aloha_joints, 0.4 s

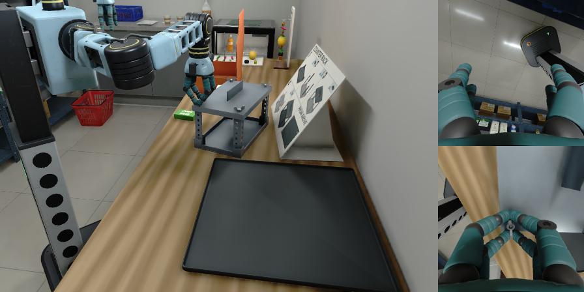R joints 80 95 -71 128 -84 97 -87, 342 -372 1031, -1 0 -100, 50 -87 0, 0, tips 19 -7 130, 19 5 130, -19 7 131, -19 -7 131. L joints 154 74 -117 128 -56 107 -64, 311 271 1173, 0 0 -100, -48 -88 0, 112, tips 19 66 131, 19 -66 131, -19 -66 131, -19 66 131. Torso joints 717. Base. Camera -193 -1187 1404, 52 70 -49, 80 -60 0
[2.683, 1.285, -2.047, 2.230, -0.969, 1.864, -1.113, 1.00, 0.019, 0.066, 0.131, 0.019, -0.066, 0.131, -0.019, -0.066, 0.131, -0.019, 0.066, 0.131, 1.398, 1.666, -1.243, 2.229, -1.461, 1.688, -1.518, 0.00, 0.019, -0.007, 0.130, 0.019, 0.005, 0.130, -0.019, 0.007, 0.131, -0.019, -0.007, 0.131, 0.717, 0.000, 0.000, 0.000]

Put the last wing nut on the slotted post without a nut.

[2.685, 1.282, -2.044, 2.225, -0.964, 1.867, -1.113, 1.00, 0.019, 0.066, 0.131, 0.019, -0.066, 0.131, -0.019, -0.066, 0.131, -0.019, 0.066, 0.131, 1.392, 1.675, -1.233, 2.233, -1.464, 1.688, -0.500, 0.00, 0.018, -0.001, 0.128, 0.019, -0.005, 0.126, -0.019, -0.007, 0.125, -0.019, 0.006, 0.125, 0.715, 0.000, 0.000, 0.000]
